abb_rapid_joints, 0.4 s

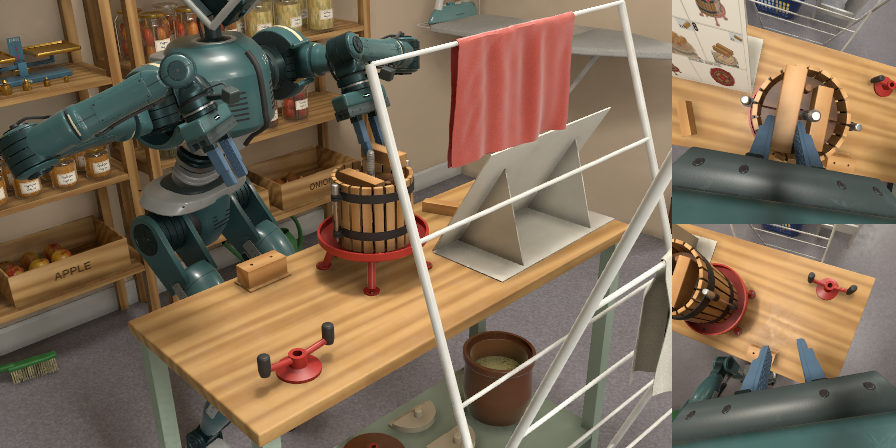R joints 105 92 -74 135 -80 91 30, 340 -327 281, 40 11 -91, 26 -97 0, 36. L joints 94 15 -76 102 -106 95 68, 460 -27 254, 39 -13 -91, -30 -96 1, 27. Torso joints 319. Base. Camera 1204 -1293 768, -51 75 -42, 84 54 -5
T_ROB_R: MoveAbsJ [105.2,92.2,-74.0,135.0,-80.0,90.6,29.8], vmax, fine, tool0;
T_ROB_R: g_MoveTo 36.0;
T_ROB_L: MoveAbsJ [93.8,14.8,-75.9,102.5,-105.7,95.0,68.1], vmax, fine, tool0;
T_ROB_L: g_MoveTo 27.0;
Set_torso [318.9];
Set_base [0.0,0.0,0.0];

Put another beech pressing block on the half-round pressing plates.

T_ROB_L: MoveAbsJ [92.2,14.4,-77.4,103.3,-107.7,93.8,69.4], vmax, fine, tool0;
T_ROB_L: g_MoveTo 0.3;
